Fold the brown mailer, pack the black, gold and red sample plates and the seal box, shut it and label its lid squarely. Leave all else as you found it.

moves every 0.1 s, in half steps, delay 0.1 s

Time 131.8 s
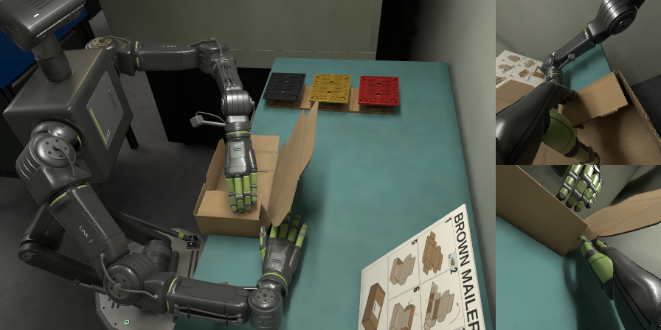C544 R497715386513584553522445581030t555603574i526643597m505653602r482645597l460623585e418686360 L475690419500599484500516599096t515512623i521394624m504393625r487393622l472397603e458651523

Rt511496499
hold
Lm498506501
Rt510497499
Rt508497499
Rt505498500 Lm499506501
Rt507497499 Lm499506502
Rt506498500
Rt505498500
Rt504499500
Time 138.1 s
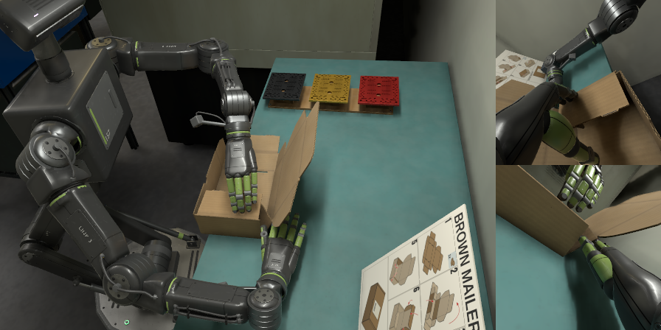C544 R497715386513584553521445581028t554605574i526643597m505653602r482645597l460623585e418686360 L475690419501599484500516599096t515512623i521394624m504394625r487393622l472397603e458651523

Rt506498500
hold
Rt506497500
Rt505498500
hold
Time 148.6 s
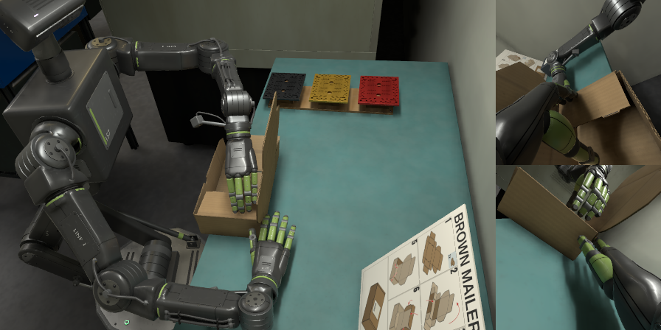C544 R491715385511584553518446582028t556604574i526641597m505653602r482645597l460623585e413687356 L475690419500599484500516599096t515512623i521394624m504394625r487393622l472397603e458651523

Ri501502498
Ri501501500
Ri501501500
hold
Ri501500501
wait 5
Ri501500501
Lm498506502
Ri501500500
R495498497498504499500i501500500
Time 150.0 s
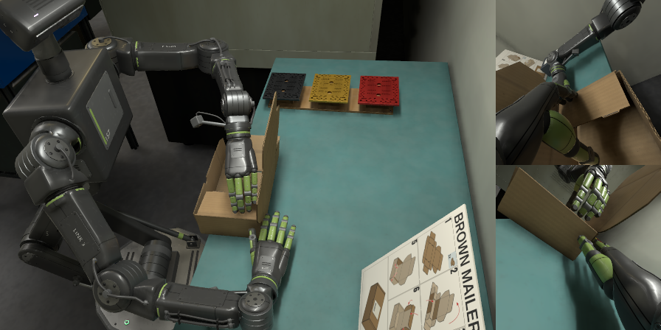C544 R491715385511584553518446582029t556604574i527644597m505653602r482645597l460623585e413687356 L475690419500599484500516599096t515512623i521394624m504394625r487393622l472397603e458651523

R475494475492522502500
R455490453484542507500i501501499
R447488443482548508500
R446486449482546508500
R441488463482534508500i500501499
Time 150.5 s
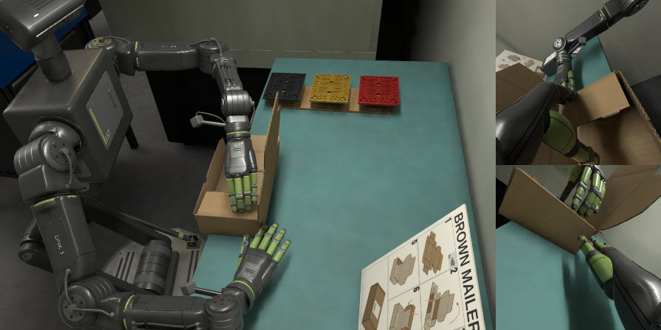C544 R483714376519589541541455579030t556604574i528644596m505653602r482645597l460623585e395686347 L475690419500599484500516599096t515512623i521394624m503394626r487393622l472397603e458651523

R434490479481520510500i499501499 Lm500505501
R424490497479506513500
R419490510478496515500
R422492517481494514500 Lm500505501
R437494520484494512500
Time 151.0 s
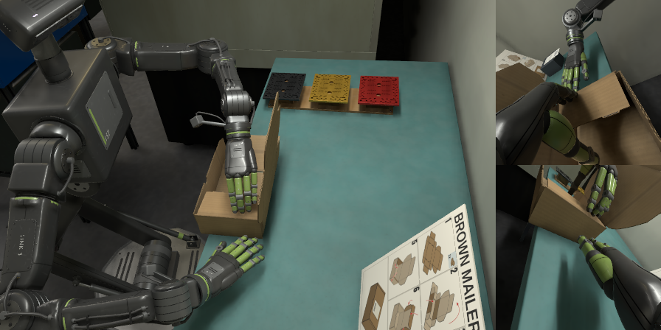C544 R465712370515597519557476578030t556604574i527645595m505653602r482645597l460623585e372673336 L475690419500599484500516599096t515512623i521394624m504394626r487393622l472397603e458651523

R465496531491496509500
R488496534 L498508508506502501500
R499498522499498502500 L494514524506508501500
L489520537509514500500m500506501
Ri500499501 L485526540511516501500
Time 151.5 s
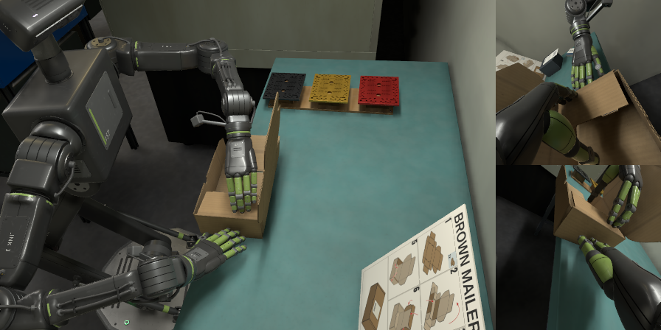C544 R456711377508599511556486582030t556604574i527645595m505653602r482645597l460623585e368667334 L475691420500599484502516599096t515512623i521394624m503390625r487393622l472397603e458652524

L485532531511514501500m502511502
L490540515
Ri500500499 L492544498
Ri500499500 L493544487m501499500
Rm499501500 L492538482m500495499
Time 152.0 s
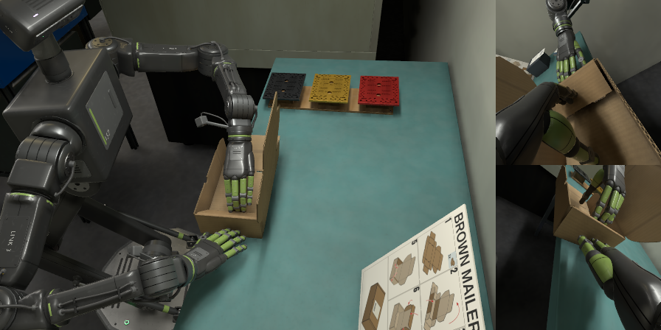C544 R456711377508599512556486582029t556604574i526644597m505653602r482645597l460623585e368667334 L472699425499599488511512599096t515512623i521393624m504400626r487393622l472397603e457657527

L493520487m500494499
hold
Rm501501499
hold
Li501497499
Rm502502497 Lm500499500
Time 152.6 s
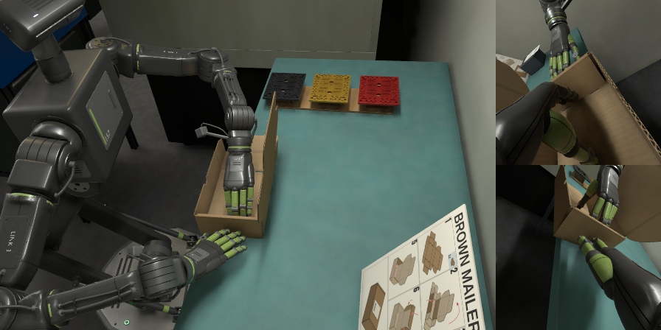C544 R456711377508599512556486582029t556604574i526643597m503653603r482645597l460623585e368667334 L472704423498599490511510599096t515512623i521396625m504395625r487393622l472397603e457659524

Lm500498500
Rm502502498 Li501496499
Rm502501498
hold
hold
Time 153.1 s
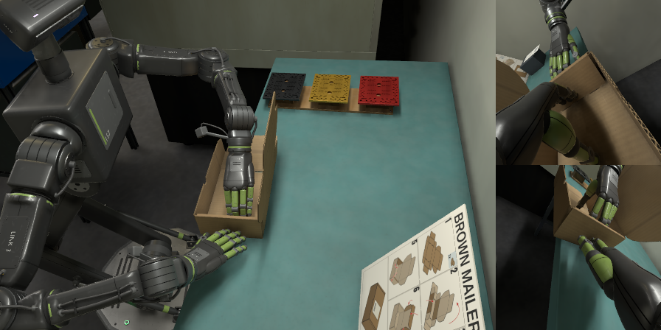C544 R456711377508599512556486581029t556604574i526643597m504653603r482645597l460623585e368667334 L472704423498599490511510599096t515512623i521395625m504394625r487393622l472397603e457659524

Ri500501500 Li500496498
Rm502502498
Li500495498m499498499
Rm502501499
R498496504i501501499 L499500502
Li501494498
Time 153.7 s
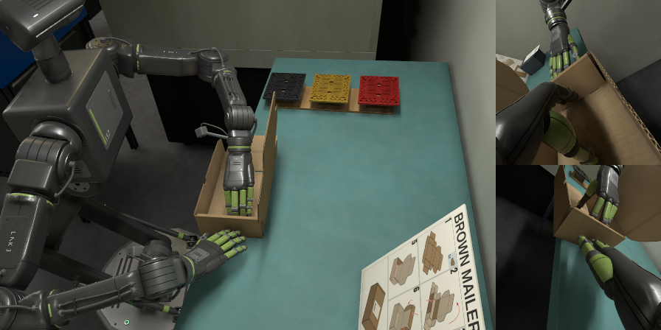C544 R456711377508599512556486581029t556604574i526643598m504653602r482645597l460623585e368667334 L472704423498599490511510599096t515512623i521395625m504394625r487393622l472397603e457659524

Rm503501499
Ri501500500
Li500495498m500499500
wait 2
Ri501501497
Ri501502497 Lm501500501
hold
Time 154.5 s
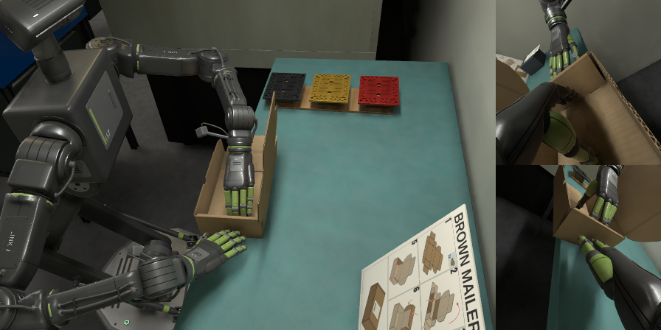C544 R456711377508599512557486581029t556604574i527642598m504652603r482645597l460623585e368667334 L472704423498599490511510599096t515512623i522394624m504393625r487393622l472397603e457659524

Ri501501499m503502498
Ri501502498
Li499496498
hold
Rm502502498 Lm500500499
Ri501502497
hold
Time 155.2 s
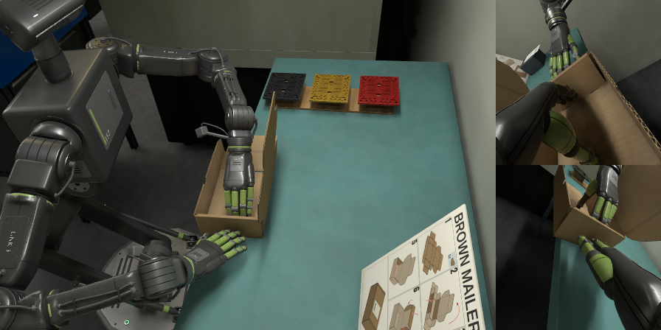C544 R456711377508599512557486581029t556604574i527643597m504653602r482645597l460623585e368667334 L472704423498599490511511599096t515512623i521394624m504394626r487393622l472397603e457659524

Rm502503496
Li500497499
Ri501501499 Li499499499
Rm502502497 Li499501500
Li499502500
Ri501501499 Li500505502
Li501501501m499499500
Rm502502498 Li501498500
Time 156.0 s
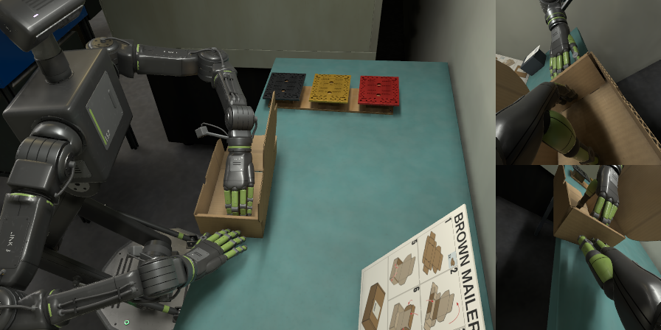C544 R456711377508599512557486581030t556604574i527644597m505654601r482645597l460623585e368667334 L472704423498599489511511599096t515512623i520397624m504395625r487393622l472397603e457659524

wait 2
Li500498500m500498500
Rm502501498
hold
Li500498499m500498500
Rm502501499
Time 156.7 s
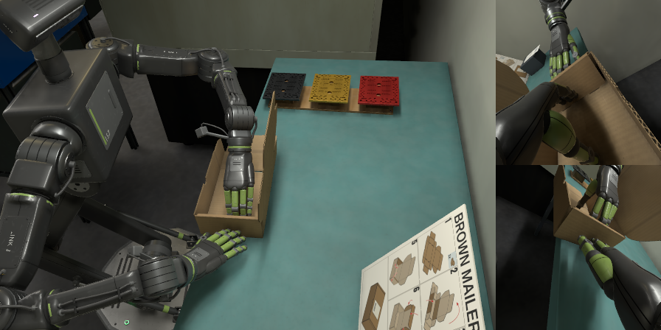C544 R456711377508599512557486581030t556604574i527644597m505654601r482645597l460623585e368667334 L472704423498599490511511599096t515512623i521396625m504394625r487393622l472397603e457659524

Rm502500500 Li500497499
hold
Li500497499
Rm501500500 Lm499498500
hold
Rm501500501 Li500498499
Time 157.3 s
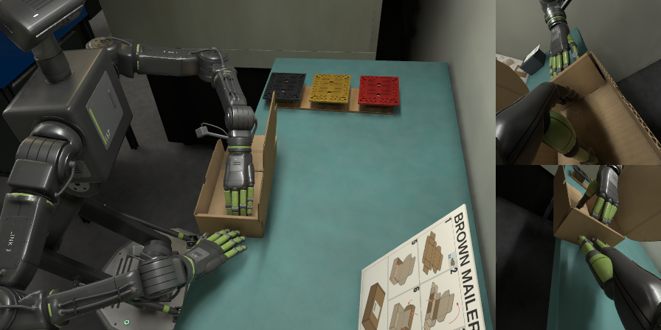C544 R456711377508599512556486581029t556604574i527643597m505653602r482645597l460623585e368667334 L472704423498599490511510599096t515512623i521395624m504394626r487393622l472397603e457659524

L496498498i500499499
R501498503m501501500e504492497 L497500489e502492488
R503498504500498500500m501502498 L496504482i500501500m500497499
R503498506500496500500m501500500 L496506477500498500500i500502501m500495499
Rm501502497 L493508476i500503501m500493498r500498499
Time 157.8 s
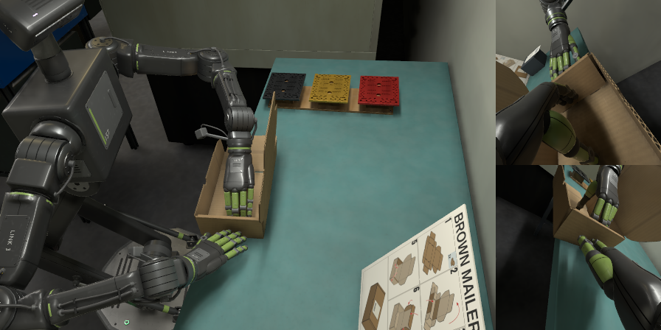C544 R457711376508599512556485581028t556604574i525642598m504652605r482645597l460623585e369666333 L472704421499599489510511599096t515512623i521399625m503399626r488395623l472397603e457658522

R500500512m502503495 L492508473i500502501m500490498
R498500515i504505495m503505494 L490506472m501487497r500495498
R498502517i505505494m505505494 L489506471m501483497r500492498
R498502520i506505494m506508492 L488504473m501479496r500490497
Ri507506493m506507492 L487502474i500495499m501475495r500488497
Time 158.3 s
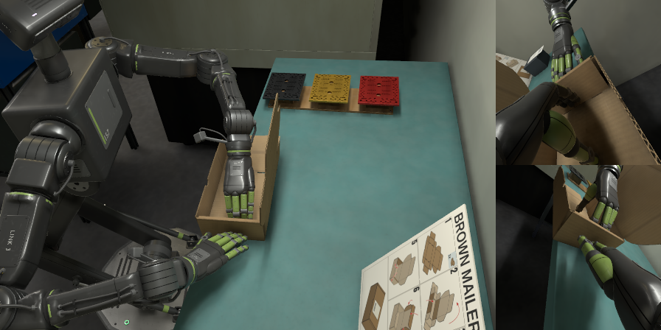C544 R457711376510599514557483580024t556604574i522638603m501648608r482645597l460623585e369667334 L472703418499599487508513599090t515512623i521406627m503407627r488400623l472397603e457659520

Ri507507492m507508492 L487498477i500494498m501473494r500487496
Ri508508491m508509490 Lm502471493r500486496
R497502521i509509490m508510489 Li500495499m502470493r500487496
R497500519i509509489m508509489 L491506488i500494499m502471492r500492497
R495500518i509510488m509510488 L490512490i500495499m502470491
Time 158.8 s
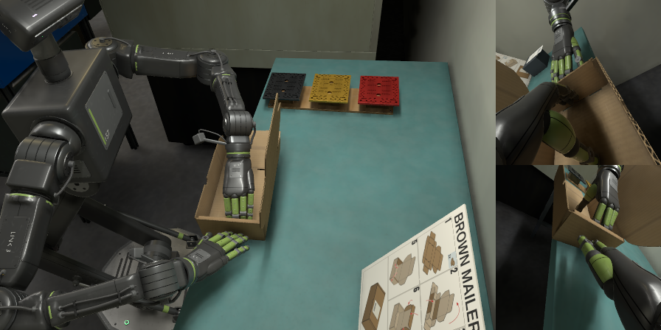C544 R458711376510598514558483580024t556604574i524638602m502648608r482645597l460623585e369667334 L472703416499599489508512599096t515512623i521398625m504401627r488394622l472397603e457658518

R495500513i510510487m509511487 L491514495i500496499m503470490r499492497
R495500509i510511487m509511486 L491512500i500496499m503471490r499493498
R494498503i510510487m509510486 L493506508m503473489r499496499
R492494498i509509487m508510485 L493500512t500502499i500501500r499499500
Ri507508487m507510485 L494496506i500501500m501481491r500505502
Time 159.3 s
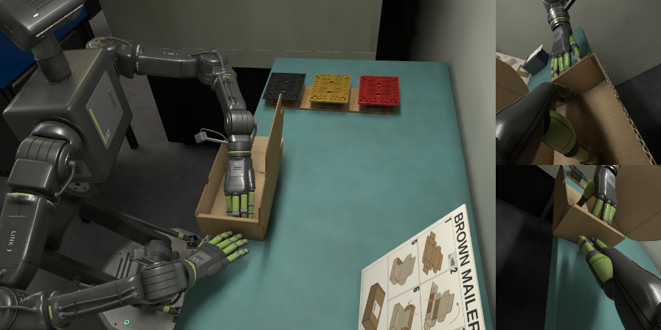C544 R457712375508599513557485580030t556604574i529644596m506653603r482645597l460623585e369667334 L472705419499599488508512599096t515511623i521393624m506386624r487386619l472397603e457660521

Rm504509486 L496494500m500487494r500506502
Ri504506491m503508487 L495496497503502499500t501500500m499491496
R497494510i503504494 Lt501499500m498493497r500503501
Ri503504494m502507489 Lt501498500m498495498
Ri502503495m501506489 Lt501496501m499497499
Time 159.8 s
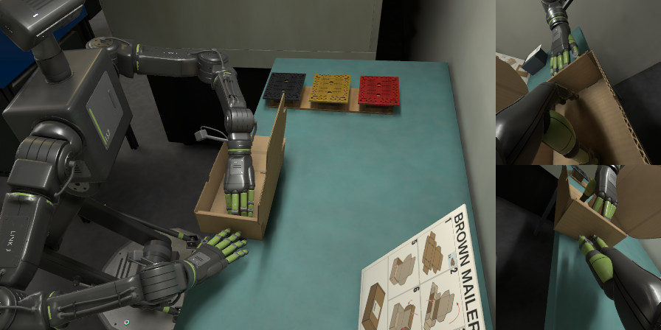C544 R457712374507599512557486581034t556604574i531649589m507657597r482645597l460623585e369666333 L472704420499599489509511599096t515512622i521398626m505383622r487393622l472397603e457659522

Ri501502497 Lt500499501m499498499
Ri501500500m502504491 Lt500502501m500498500
Ri499499502m501503493 Lt499503500m500498499
Ri499498503m501503493 Lm501499500
Ri498497505m501503493 Lm501499499
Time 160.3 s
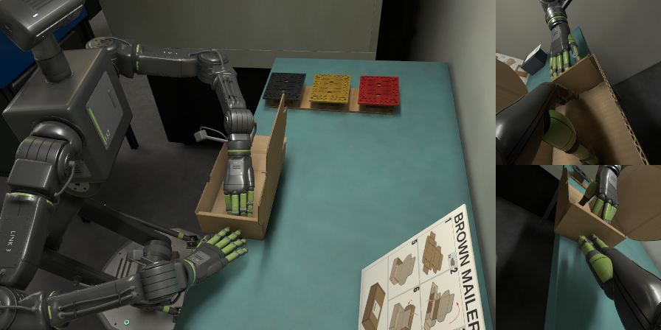C544 R457711375508599512556486582035t556604574i531649589m505658596r482645597l460623585e369666333 L472705420499599489509511599096t515512623i521398626m503389624r487393622l472397603e457659522

Ri497496505m501503492 Lm501499500
Ri497497504
Ri497497503m501503492 Lm501498500
Rm501501497 Lm501499499
Rm501501499
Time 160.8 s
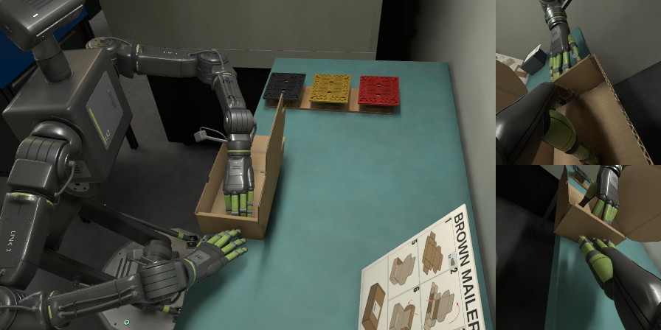C544 R456711375507599512555486582032t556604574i527644596m505658593r482645597l460623585e369666333 L472705420499599489509511599096t515512623i521398626m504391625r487393622l472397603e457659521

R496496507498502499500m501501500 L497498496500504500500m501499499
R495496513498506499500m501500501 L500498488500508500500m501499500
R490498518500506500500m501500501 L495498488500508500500
R485500519499504502500m501501500 L486500492501506498500
R479500518 L478502499m501492499
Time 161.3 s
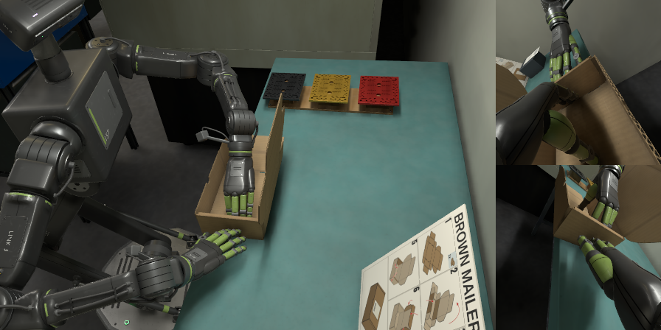C544 R455711377509599513559484579030t556604574i527643596m502655598r482645597l460623585e367666334 L472704418498599489513511599096t515512623i521398626m503399626r487393622l472397603e457659519

R475500516m505502499 L471500502502504501500m503489498
R479500509m506501500 L478498511502504501500m503488498e503492504
R486500497i502501500 L489498519m503486497
R491500491m506501500 L498498520
Rm504501499 Lm501492498
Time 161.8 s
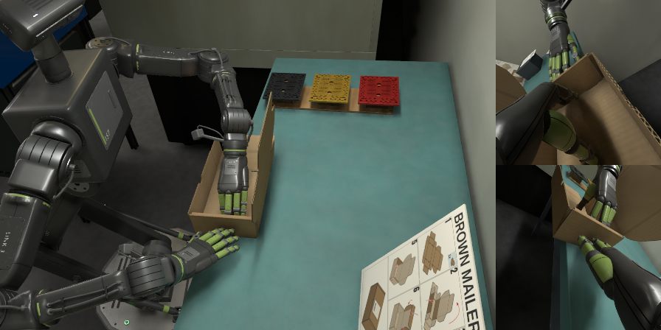C544 R451711377509599513560485579031t556604574i527644596m505656599r482645597l460623585e362669335 L468704421498599489514511598096t515512623i521398626m505390625r487393622l472397603e457659523

R498498499i500499500m499498503 Lm500501500
Rm497497503 Lm499506501
Lm498507501
hold
Rm499500500 Lm499502501
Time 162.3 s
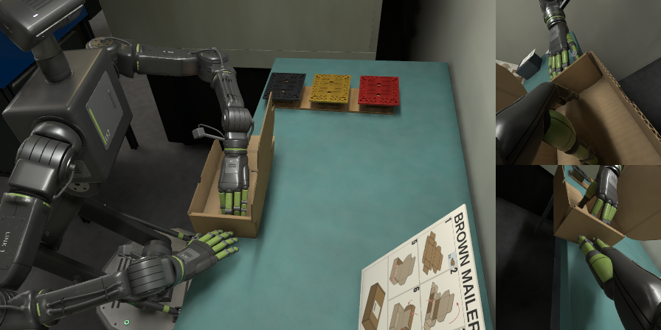C544 R451711377508599512559486580029t556604574i527643597m505653602r482645597l460623585e362668335 L469705422498599490515510598096t515512623i521398626m504392625r487393622l472397603e457659523

R495496504 L496496503
R494496503
hold
hold
hold
R498496495 L500474512t500490502i500508500m500511500r500510500l500509504
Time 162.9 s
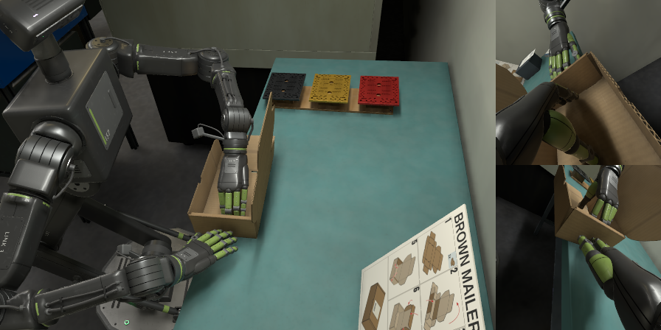C544 R450711377508599511559486580030t556604574i527643596m504654601r482645597l460623585e362668335 L468704422498599490515510598096t515512623i521398626m504394626r487393622l472397603e457659524

R496492486 L502448517t500488502i500509500m500512500r500512500l500510505
R492486482 L499438511500498500500t500486501i500510500m500511500r500511500l500511505
R488484480 L491444500502496501500t500490500i500509500m500511500r500511500l500506502
R484480475 L485448482503496499500t500491500i500509500m500512500r500511500l500505501
R483476472 L481452469504494500500t500499500i500500499m500501500r500505500l500502500e508458465
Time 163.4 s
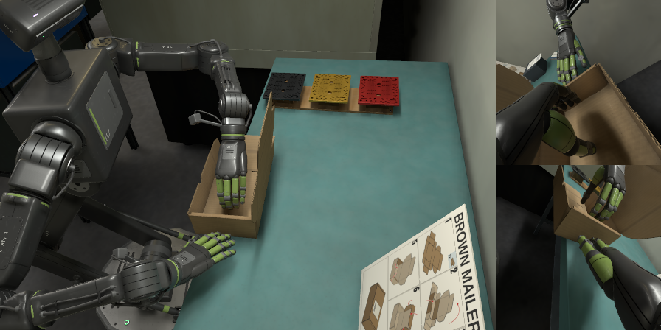C544 R449709373508599512559486580030t556604574i527643596m504654602r482645597l460623585e360669336 L468693424498599490513510599072t515497625i521410626m504408626r487408622l472410609e458653525

R484474475 L477458462504492500500t501482499i500507499m500503499r500504500l500503500e506458460
R487478479 L479464463503494499500t500498500i500502500m500503500l500502500e503466461
R491486488 L483478465t500499499
R495492497 L488492468500498500500m500502500
L493498480
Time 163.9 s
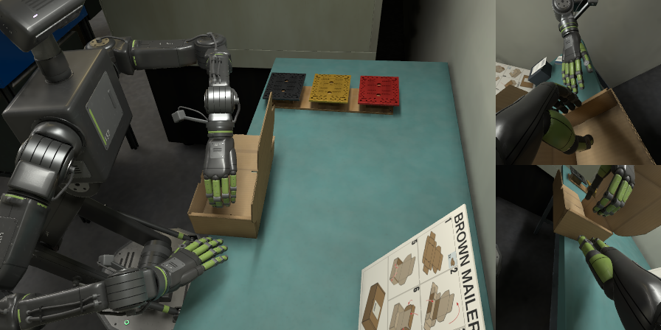C544 R446704367508599512559486580030t556604574i527643596m504654602r482645597l460623585e357671337 L463683414499600493509507599056t515488625i521417626m504416625r487416622l473415609e459644516

hold
hold
hold
L494514503500496500500
L491530504500492500500
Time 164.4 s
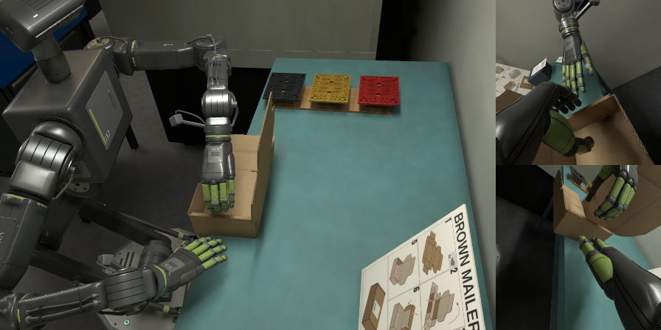C544 R446703367508599511559486580030t556604574i527643596m504654602r482645597l460623585e357671337 L463683411499600493508507599058t515490624i521417626m504417625r487416622l473415609e459644513

L492532502
L496526503
L498528504
L497534505
L497534505m500498503
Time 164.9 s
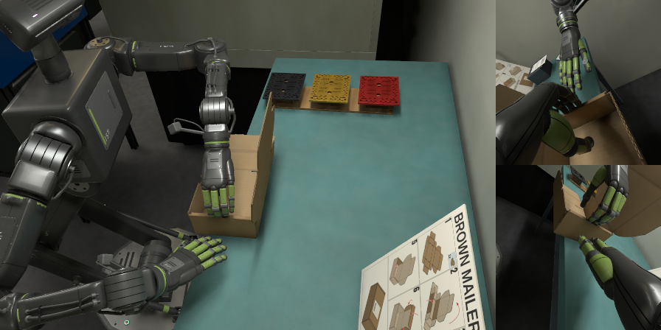C544 R445703367508599511559486580030t556604574i527643596m504654602r482645597l460623585e357671337 L462689411500600491504509599057t515490624i521417626m504418623r487416622l473415609e459647514

hold
L499530506i501501500m501497505
hold
Lm501496506
Lm500495506
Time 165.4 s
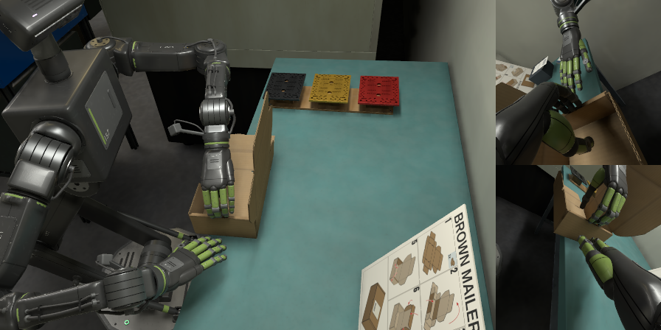C544 R445703367508599511559486580030t556604574i527643596m504654602r482645597l460623585e357671337 L462689411501599489504511599056t515490624i521417626m504419623r487416622l473415609e459648515

Lm500494506
Lm500493505
L498528508
L499504506m500493505
R502496501 L499476511m500493504
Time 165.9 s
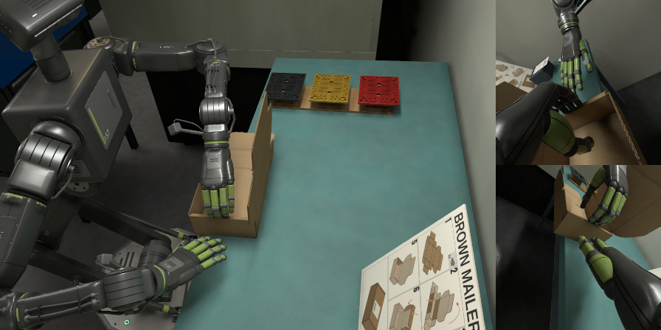C544 R445703367508599511559486580030t556604574i527643596m504654602r482645597l460623585e357671337 L462689411501599488504511599057t515490624i522418626m504418625r487416622l473415609e459648515

R503486511501502498500 L502462529506496501500e502468517
R504470523502504496500 L507454554500492500500m500501499e502468547
R503456536504504497500 L511466584498488499500m500505497e498476579
R503448540505504496500e507494495 L515478602497484501500m500505497
R505442541506504494500e507488495 L516482607496484500500
